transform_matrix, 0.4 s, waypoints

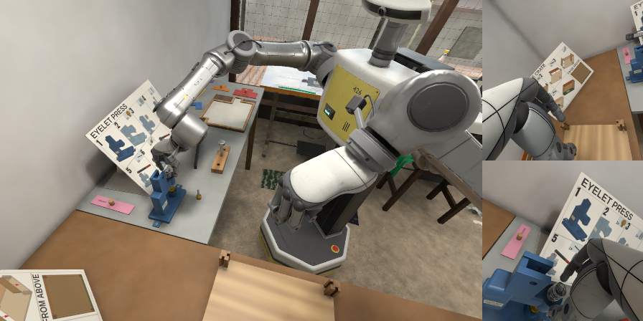R 760 -9 143, 0 0 -100, 69 -73 0, 25, tips 14 22 134, 16 79 135, 7 47 79, -11 43 71. L 547 392 388, 0 0 -100, -100 0 0, 22, tips 14 -24 134, 16 -78 135, 7 -47 80, -11 -43 72. Base. Camera 720 559 712, -27 -67 -69, -95 31 7
right matrix: 0.727 0.687 0.002 0.760 0.687 -0.727 0.000 -0.009 0.002 0.002 -1.000 0.143; gripper: 0.025; thumb: 0.014 0.022 0.134; index: 0.016 0.079 0.135; middle: 0.007 0.047 0.079; ring: -0.011 0.043 0.071
left matrix: -0.001 -1.000 -0.002 0.547 -1.000 0.001 -0.001 0.392 0.001 0.002 -1.000 0.388; gripper: 0.022; thumb: 0.014 -0.024 0.134; index: 0.016 -0.078 0.135; middle: 0.007 -0.047 0.080; ring: -0.011 -0.043 0.072
base: 0.000 0.000 0.000

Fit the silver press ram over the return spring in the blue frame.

right matrix: 0.727 0.687 0.003 0.741 0.687 -0.727 0.000 -0.022 0.002 0.002 -1.000 0.179
left matrix: -0.001 -1.000 -0.001 0.547 -1.000 0.001 -0.001 0.392 0.001 0.001 -1.000 0.388; thumb: 0.014 -0.023 0.134; index: 0.016 -0.077 0.136; ring: -0.011 -0.043 0.071
base: 0.000 0.000 -0.001
